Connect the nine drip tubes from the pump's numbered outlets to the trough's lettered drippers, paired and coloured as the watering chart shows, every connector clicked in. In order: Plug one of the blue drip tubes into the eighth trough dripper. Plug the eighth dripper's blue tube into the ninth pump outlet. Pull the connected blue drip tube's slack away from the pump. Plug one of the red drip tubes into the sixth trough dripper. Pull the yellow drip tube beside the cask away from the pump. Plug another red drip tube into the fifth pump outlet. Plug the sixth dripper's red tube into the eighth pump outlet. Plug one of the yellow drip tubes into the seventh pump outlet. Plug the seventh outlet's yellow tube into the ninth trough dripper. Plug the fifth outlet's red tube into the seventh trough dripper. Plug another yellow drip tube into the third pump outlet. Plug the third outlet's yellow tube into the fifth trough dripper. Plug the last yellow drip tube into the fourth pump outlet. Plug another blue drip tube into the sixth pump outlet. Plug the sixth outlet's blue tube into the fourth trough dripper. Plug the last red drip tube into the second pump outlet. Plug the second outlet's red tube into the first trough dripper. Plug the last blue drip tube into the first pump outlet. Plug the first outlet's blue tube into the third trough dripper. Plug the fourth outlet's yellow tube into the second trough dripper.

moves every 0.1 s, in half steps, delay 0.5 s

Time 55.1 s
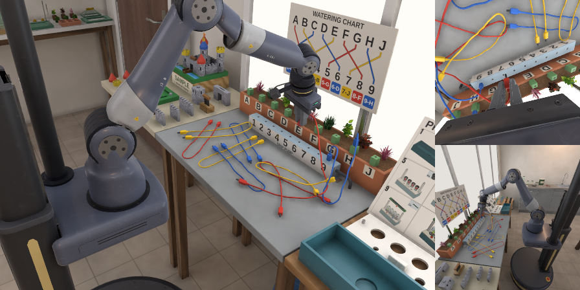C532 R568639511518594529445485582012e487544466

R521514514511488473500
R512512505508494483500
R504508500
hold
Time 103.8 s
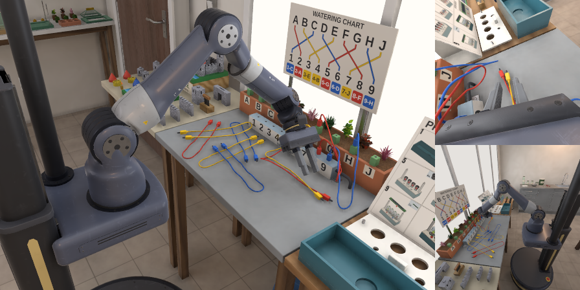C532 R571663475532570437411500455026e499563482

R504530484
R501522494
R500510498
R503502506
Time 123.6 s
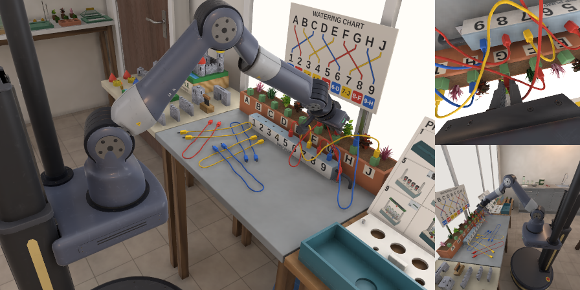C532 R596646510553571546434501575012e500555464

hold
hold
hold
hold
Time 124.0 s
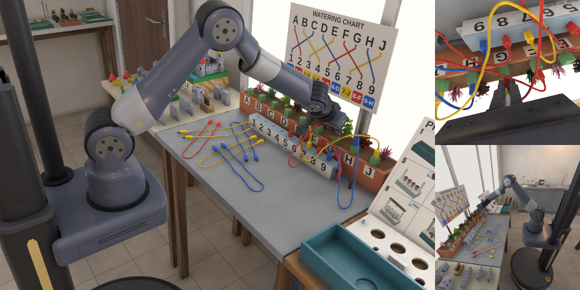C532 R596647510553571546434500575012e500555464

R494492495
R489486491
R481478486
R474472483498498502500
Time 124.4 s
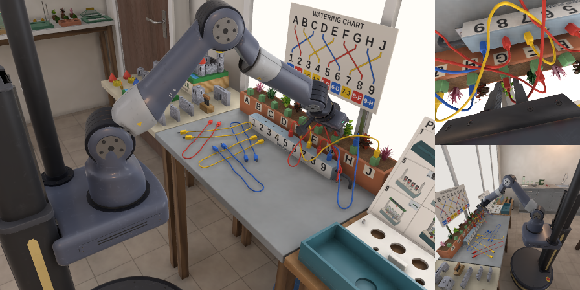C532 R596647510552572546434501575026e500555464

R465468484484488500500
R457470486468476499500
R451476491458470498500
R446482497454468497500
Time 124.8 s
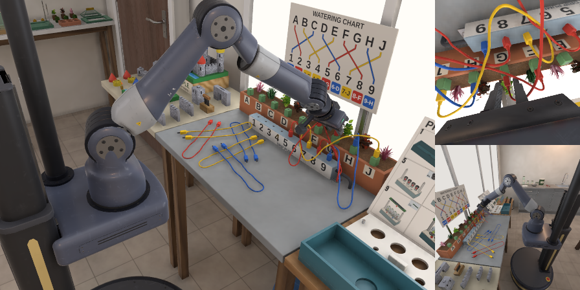C532 R594645509552572545434501575026e499553464

R445492505452464497500
R447500511452462495500
R448506517454462493500
R448508519457462492500
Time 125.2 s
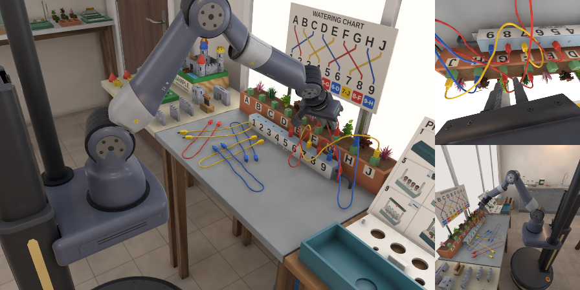C532 R586639505548579539425513565026e492547462

R450512521457460490500
R452516521457460488500
R453516523461460488500
R453518525461456486500
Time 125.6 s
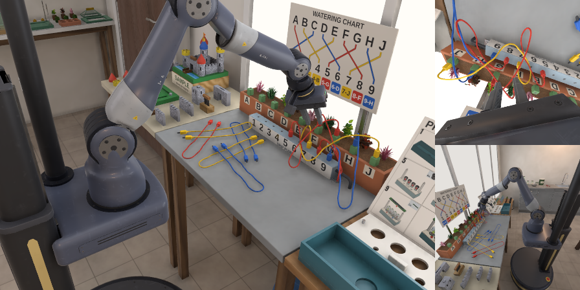C532 R575638507542588521412534534026e485542466

R455518524463456486500
R453520523463454486500
R455520524467454487500
R455520526469454485500
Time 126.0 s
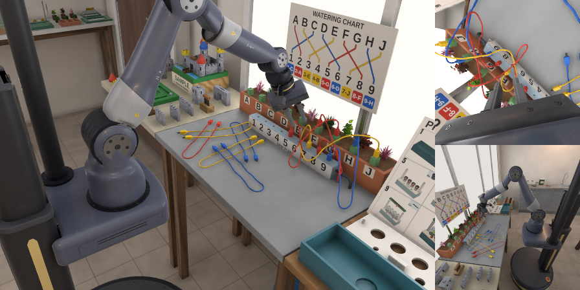C532 R564641512546589505412546494026e479541472

R457520526469452485500
R457522526471450485500
R457524526471448485500
R457522526473450485500
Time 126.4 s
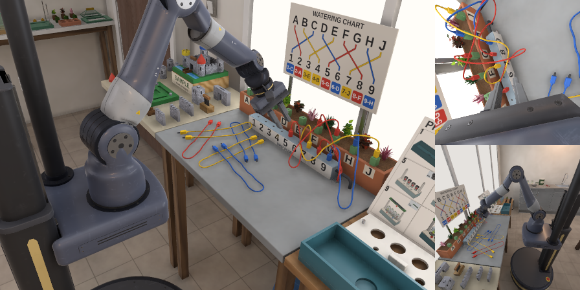C532 R554646518555583498427547451026e474540478

R459522524475450487500
R459522524477448488500
R462522522477446488500
R466522523477444488500
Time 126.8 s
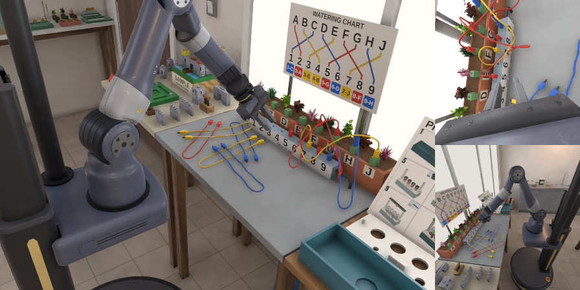C532 R544651524565576502457539419026e470541483

R472520517479444488500
R479516514481446490500
R485512509483450492500
R489510505486458495500
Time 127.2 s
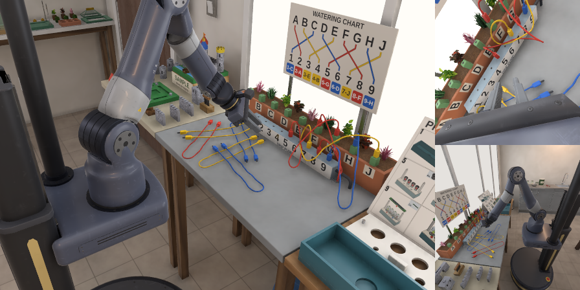C532 R535656530569571515495525403026e468542487

R494508501490470495500
R498504502494480497500
R500500500
hold
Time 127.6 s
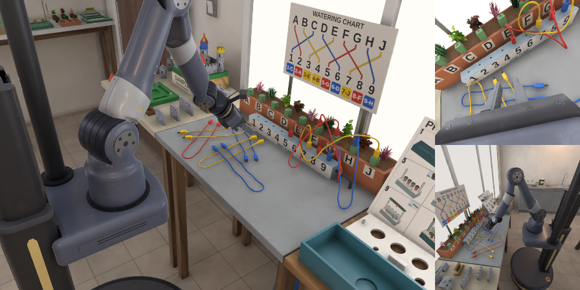C532 R529660534565569531537507407026e469543488

hold
hold
hold
hold
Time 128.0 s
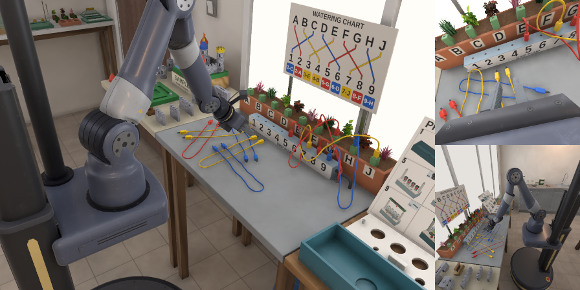C532 R528662534560570539555500416026e471543487

R502498498
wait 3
R508506505
R517512512500502500500
R530522519500506500500
R542530526500508500500
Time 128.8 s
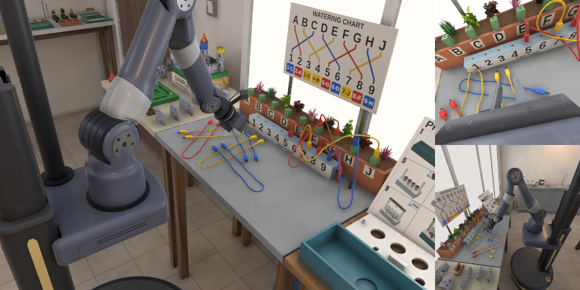C532 R529662534560569540555500416026e472543487

R540542526500506500500
R532546519500506498500
R519542510
R508532505
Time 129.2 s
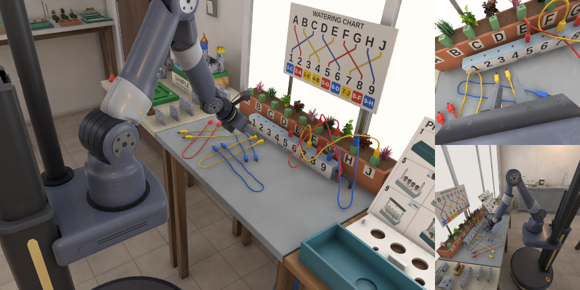C532 R531663536560570539554500416026e473545488

R502520500
R500512498
hold
hold
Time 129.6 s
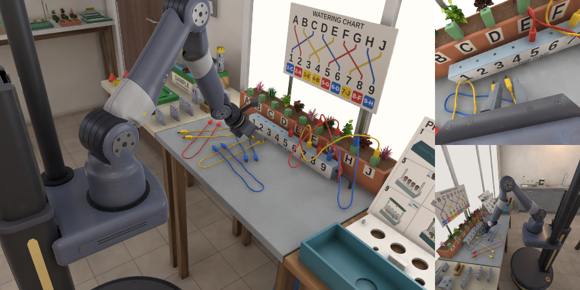C532 R540673542563569535549500413026e480554495

R498502498500500502500
R498502498500500502474
hold
hold
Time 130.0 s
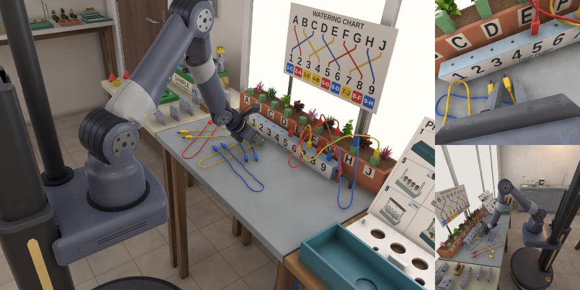C532 R540677542563569536549500413026e483558498

hold
hold
hold
R498500500
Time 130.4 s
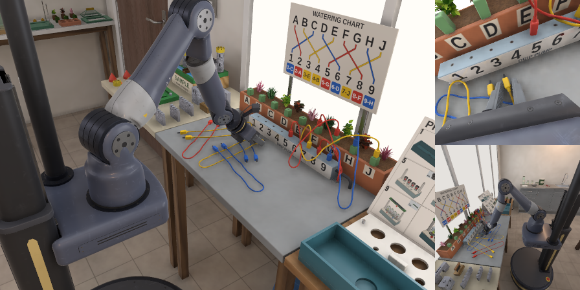C532 R540677542563569536549500413021e483558498

R496494500502502502500
R494488497508510505500
R494480495515522508500
R495476493527534511500
R495472493535542516500
R495474493536544518500
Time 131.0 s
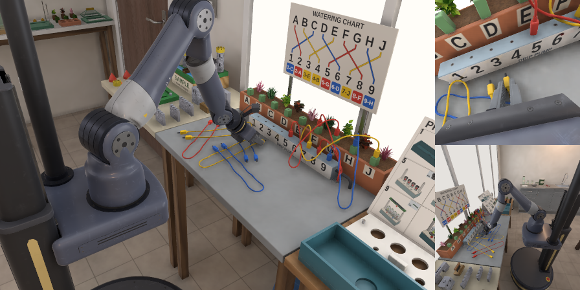C532 R540677542563569536549500413012e483558498

R494472495537546516500
R494472495537546516500
R496472496537546516500
R496474496537544516500
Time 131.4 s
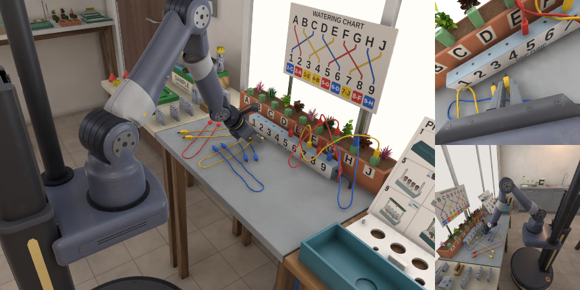C532 R539674541564569534535514407012e480555497

R496472498539544516500
R498472498540546518500
R500472500539544516500
R504474502539542516500
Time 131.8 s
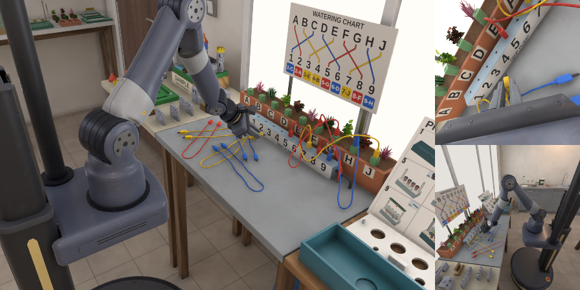C532 R538669541566568531504539408012e476551495

R508474505541544516500
R511476507541544516500
R513482511539542516500
R515486514539544516500
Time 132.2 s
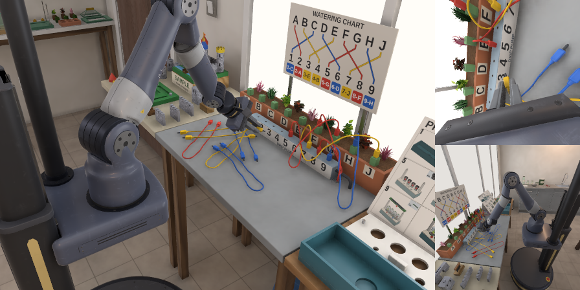C532 R537662540567568528464563432012e473548493

R517488514539542516500
R519492514541542516500
R521496512541542516500
R521498514541542516500
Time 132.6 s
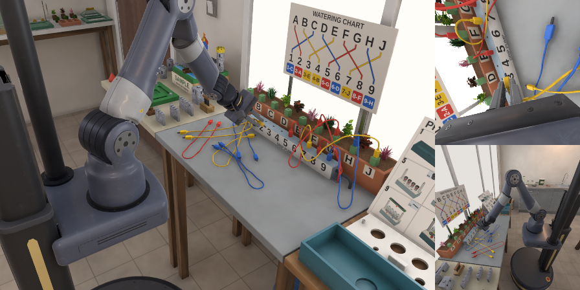C532 R539657542568569526438573469012e471545491

R521498514541542514500
R521502512541544516500
R521506512541542516500
R519506512541542516500
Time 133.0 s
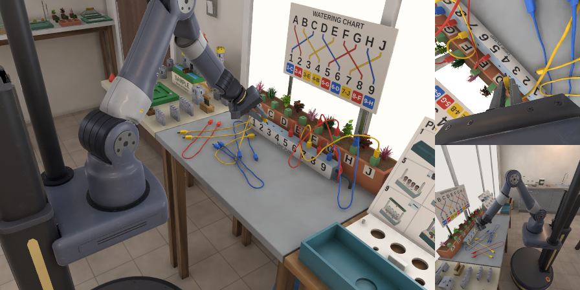C532 R542655545567570525427568508012e472546491

R515506510541542516500
R511506507542542518500
R510506505539540516500
R508504503527528511500
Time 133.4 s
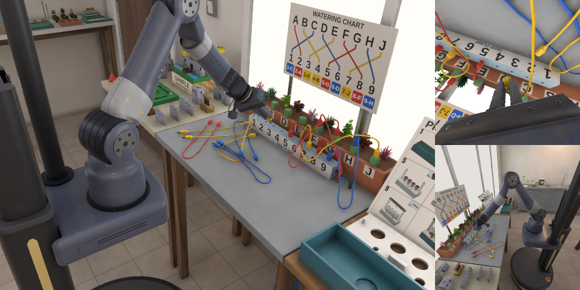C532 R547655549566571524431546555012e474548493

R506502503517516508500
R504500500508506503500
R502500498502502500500
R500498498
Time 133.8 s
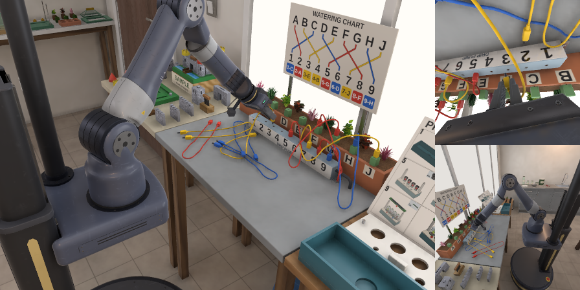C532 R551657551565572525450515585012e477551494

hold
hold
hold
R498502498
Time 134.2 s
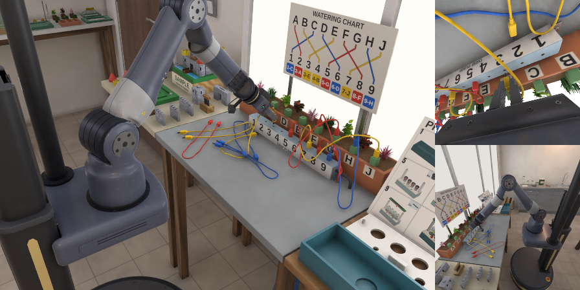C532 R552658552564572526462500593012e478552495

R498508498
R498510498
R500512498
R498514498
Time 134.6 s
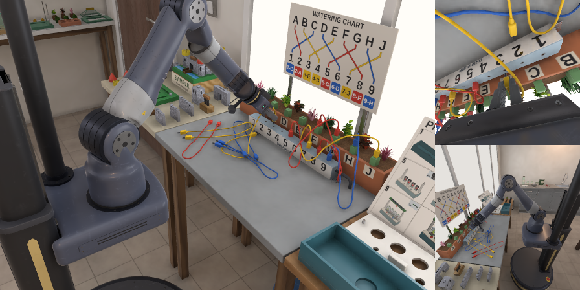C532 R553658552564572526462500593012e478552495

R498518498
R498524498
R498526498
R498526498
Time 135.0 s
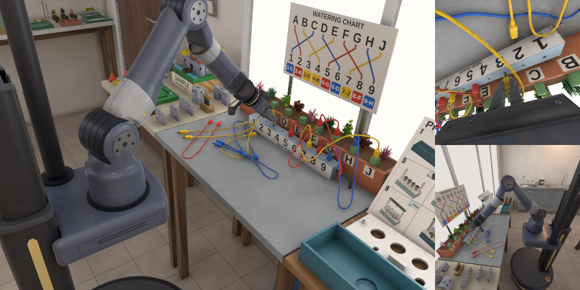C532 R552659552564572526462500593012e478553495

hold
R498516498500500504500
hold
hold
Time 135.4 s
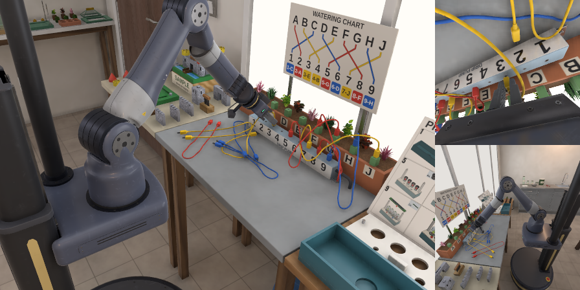C532 R553662552565571526463500593012e479555497

R498510498
R498504498500500504514
R498502498
hold
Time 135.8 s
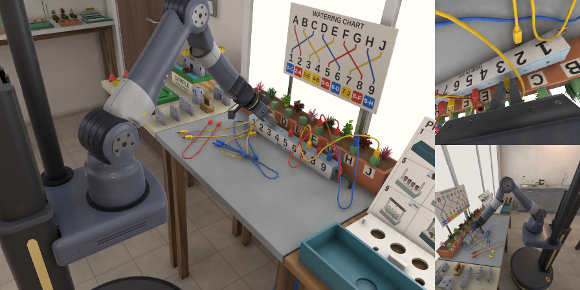C532 R553663552565571526463500593012e480555497

R498498498500500500500
hold
hold
hold
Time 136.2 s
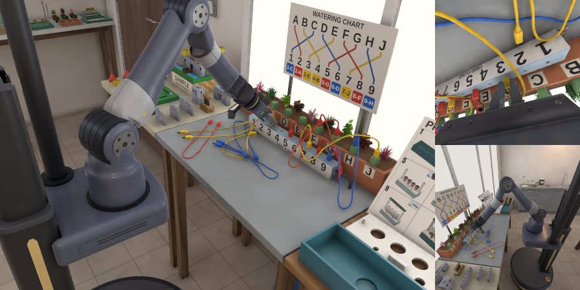C532 R552663552565572526463500593018e480555497

R496494498
R494492497
R490488495
R486484495
R483482492500498500500
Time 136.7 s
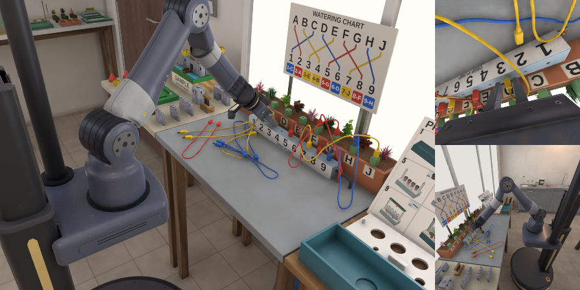C532 R552663552564572526463500593026e480555497

R481482492496494498500
R479478494481480492500
R477480494467464489500
R477482492461458486500
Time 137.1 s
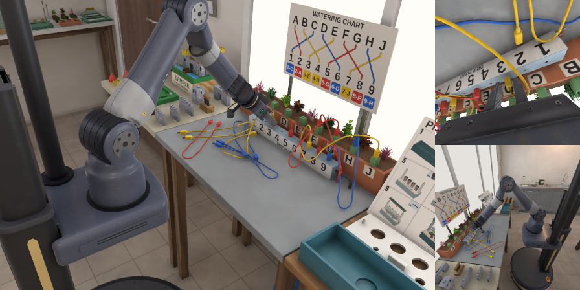C532 R551661551564572526463500593026e479554496

R477484492457456484500
R479486494457456486500
R477488494459456486500
R475490493459456486500
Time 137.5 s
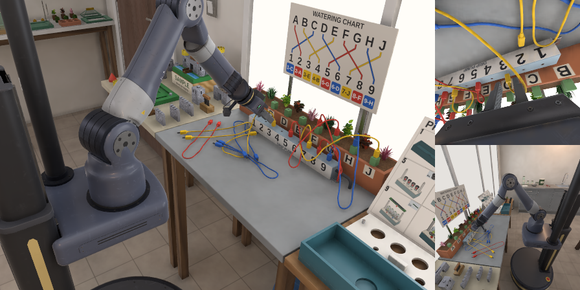C532 R547658550564572526453510588026e476550494

R474490495459456486500
R474494495459456486500
R472496495459456484500
R474498497459456484500
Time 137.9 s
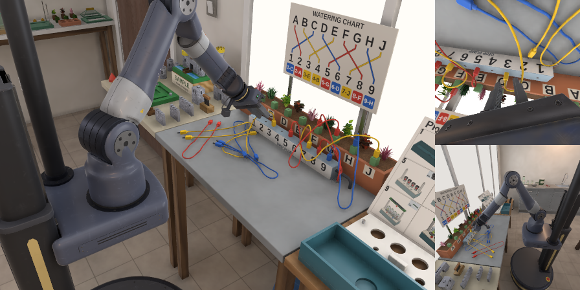C532 R542655549564573524431541559026e472547493

R474500499459456486500
R474502499459456486500
R474502497459458486500
R474504499459458484500
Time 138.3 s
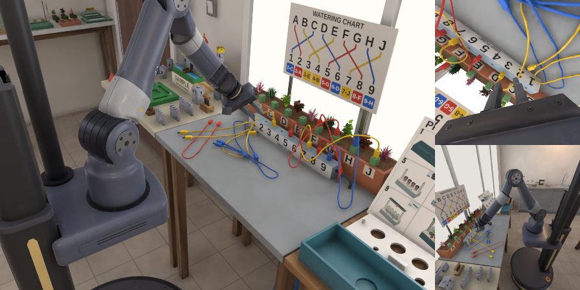C532 R536653548565573524424562518026e468545492

R474504499459456484500
R474506499459456486500
R474506499459456486500
R476508502459456486500
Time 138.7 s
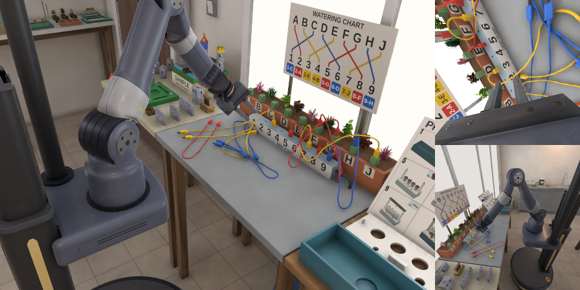C532 R531653548565572523431569478026e465544492

R476510502459458486500
R478510500459456486500
R482510500461456486500
R486510499459456484500
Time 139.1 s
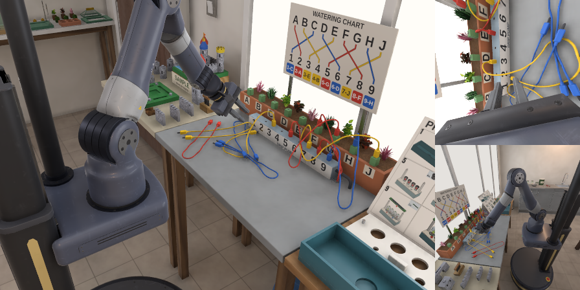C532 R526655549567571522454563437026e463544494

R488508499461458484500
R492506499463462486500
R496506498469468489500
R500504498479476494500
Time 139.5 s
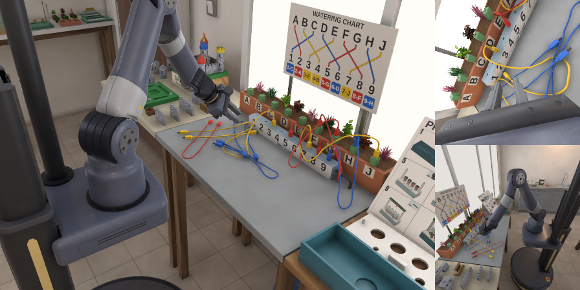C532 R520657549567571522491538408026e460544496

R500502498486484497500
R500500498
hold
R500498498500500500500
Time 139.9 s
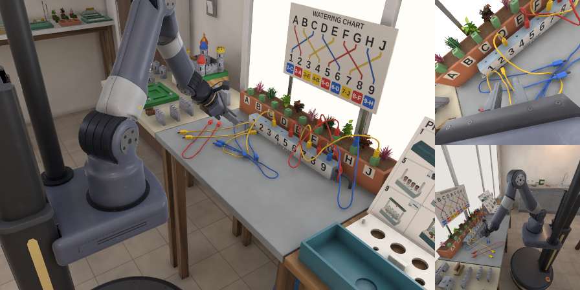C532 R518659550568569523522510403026e460545498

R500498498
hold
R500500498500500500495
R508504501
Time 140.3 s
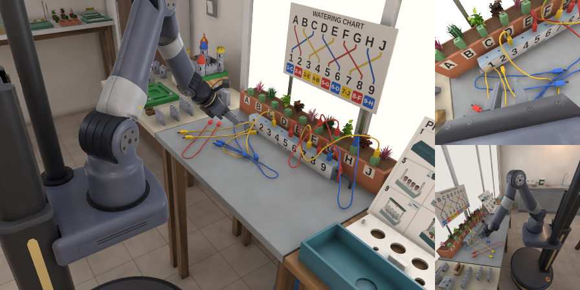C532 R518660550568570523532500405026e460546498

R517508508500498500500
R531516515500496500500
R542522520502496500500
R548532525502496500500
R550538527500496498500
R544542523500496500500
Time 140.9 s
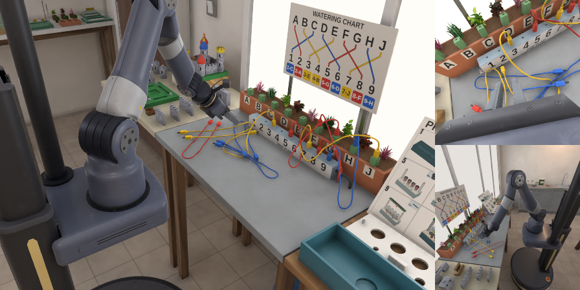C532 R518660550568570523532500405021e460546498

R533540515500496500500
R519536508
R506530503502498500500
R500518500
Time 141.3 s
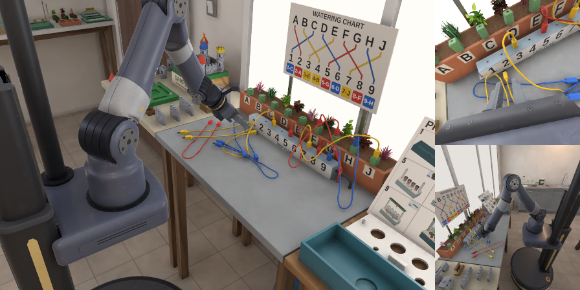C532 R527665555567570525535500406021e467552502

R500508498500500500479
R500506498
R500506498
hold
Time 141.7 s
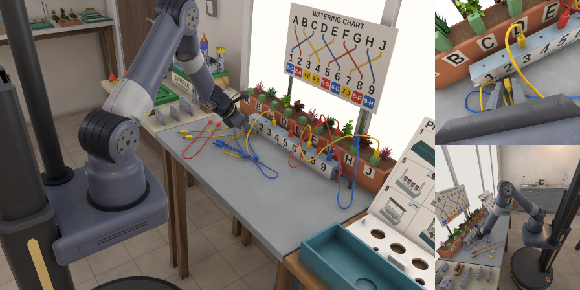C532 R534675559567570526537500407021e473561507

hold
R496498496500502502500
R492486495504506504500
R486468495517520514500
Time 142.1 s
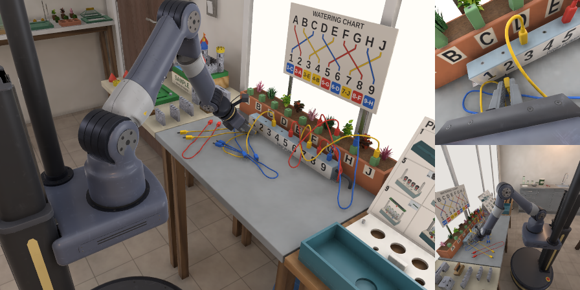C532 R534677559567569528538501407012e474562508

R484448494530536521500
R483436490534542525500
R485432490533542527500
R491430489533542527500
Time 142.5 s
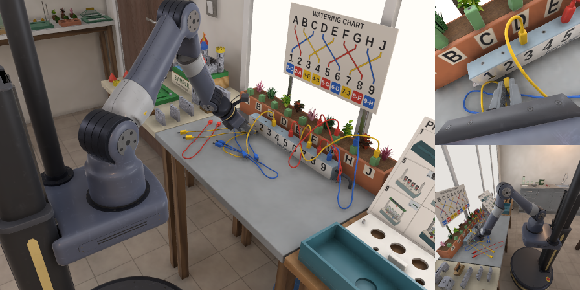C532 R534676559567570527536501407012e474562508

R497430486534544525500
R508432481534544525500
R520434478533542527500
R533442475533542527500
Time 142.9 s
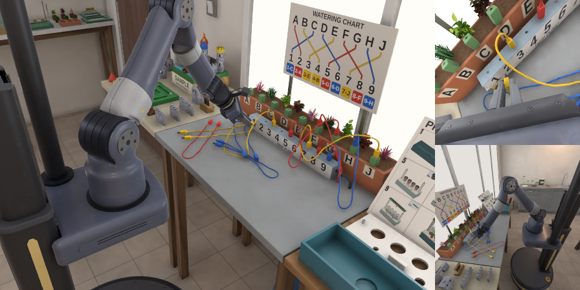C532 R531665558562574526509526404012e470554503

R543448474535544528500
R551458473536544526500
R557466474534542525500
R559472472534542525500
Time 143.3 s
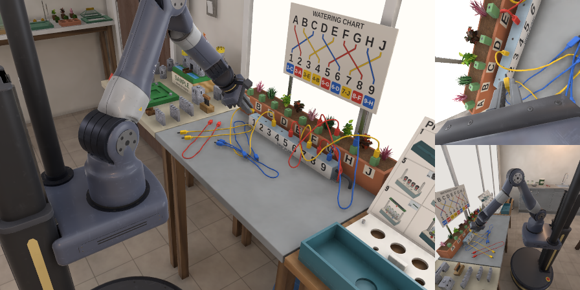C532 R531650555555579527472547417012e466544492

R563474472535544528500
R563478472535544528500
R565484474534542525500
R565490474534542525500
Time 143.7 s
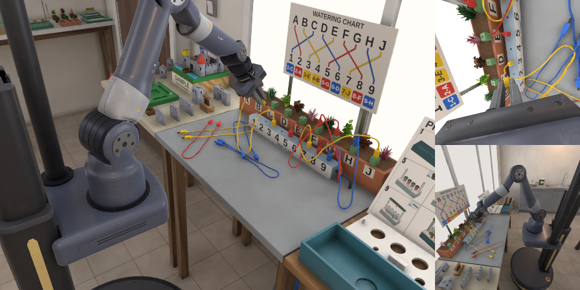C532 R541640550547582531438556445012e468540483

R565498476534544525500
R560506482534542525500
R551516489534542525500
R539524494534542525500
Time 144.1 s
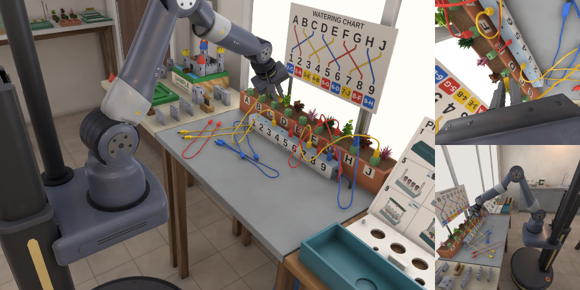C532 R555634544541582538415550484012e474540478

R526526499534542523500
R516522502530538521500
R508518501524530519500
R502512500515518510500
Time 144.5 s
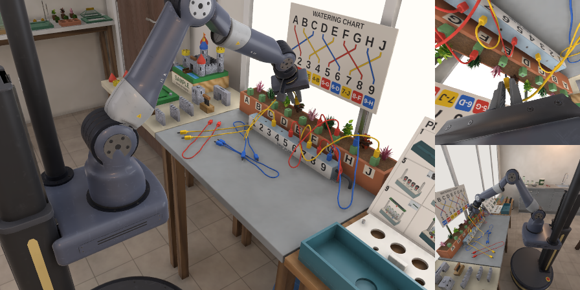C532 R569635540538580546408530524012e483545475

R500506500
R500500500500500500500
hold
R498498498
